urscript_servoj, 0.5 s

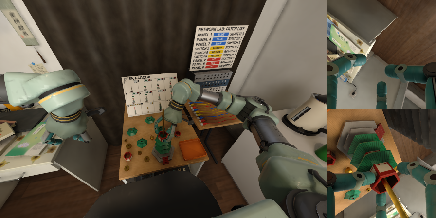R joints 75 41 -72 109 -108 101 96, 423 -105 162, -22 41 -89, -42 78 46, 46, tips 0 -19 134, 32 18 147, -33 18 147. L joints 120 36 -104 132 -132 131 -78, 406 235 289, 26 43 -87, -44 -75 -50, 41, tips 0 14 133, 31 -18 147, -31 -17 147. Torso joints 330. Base. Camera 108 -21 613, 73 -18 -66, -24 -97 0
servoj([1.3063, 0.7174, -1.2590, 1.8952, -1.8888, 1.7676, 1.6755]) # right
rq_move(172) # right
set_thumb([0.000, -0.019, 0.134]) # right
set_index([0.032, 0.018, 0.147]) # right
set_middle([-0.033, 0.018, 0.147]) # right
servoj([2.0939, 0.6318, -1.8129, 2.3020, -2.2961, 2.2784, -1.3549]) # left
rq_move(182) # left
set_thumb([0.000, 0.014, 0.133]) # left
set_index([0.031, -0.018, 0.147]) # left
set_middle([-0.031, -0.017, 0.147]) # left
set_torso([0.330])
set_base([0.000, 0.000, 0.0000])

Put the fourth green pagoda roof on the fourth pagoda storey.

servoj([1.4024, 0.7255, -1.2825, 1.6859, -1.8443, 1.8542, 1.4834]) # right
rq_move(171) # right
set_thumb([0.000, -0.020, 0.134]) # right
set_index([0.032, 0.019, 0.147]) # right
set_middle([-0.032, 0.018, 0.147]) # right
servoj([2.0934, 0.6318, -1.8135, 2.3005, -2.2964, 2.2778, -1.3559]) # left
set_index([0.031, -0.017, 0.146]) # left
set_middle([-0.031, -0.018, 0.147]) # left
